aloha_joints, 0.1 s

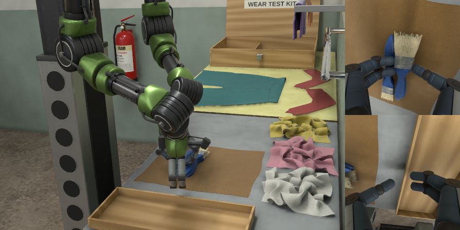R joints 22 -16 94 32 -102 52, 303 -250 862, 0 0 -100, 27 -96 0, 28, tips 0 -23 129, 12 22 131, -12 22 131. L joints -56 -2 75 23 -89 54, 252 -64 822, 21 0 -98, -98 -4 -21, 29, tips 0 25 129, 12 -22 130, -12 -20 130. Torso joints 824. Base. Camera 628 -1185 1405, -32 89 -34, 95 32 -5
[-0.970, -0.032, 1.309, 0.410, -1.548, 0.942, 0.23, 0.000, 0.025, 0.129, 0.012, -0.022, 0.130, -0.012, -0.020, 0.130, 0.385, -0.279, 1.634, 0.551, -1.788, 0.915, 0.22, 0.000, -0.023, 0.129, 0.012, 0.022, 0.131, -0.012, 0.022, 0.131, 0.824, 0.000, 0.000, 0.000]

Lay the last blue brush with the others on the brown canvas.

[-0.970, -0.030, 1.296, 0.410, -1.538, 0.938, 0.12, 0.000, 0.023, 0.128, 0.012, -0.020, 0.130, -0.012, -0.018, 0.130, 0.385, -0.279, 1.634, 0.551, -1.788, 0.915, 0.22, 0.000, -0.023, 0.129, 0.012, 0.022, 0.131, -0.012, 0.022, 0.131, 0.824, 0.000, 0.000, 0.000]
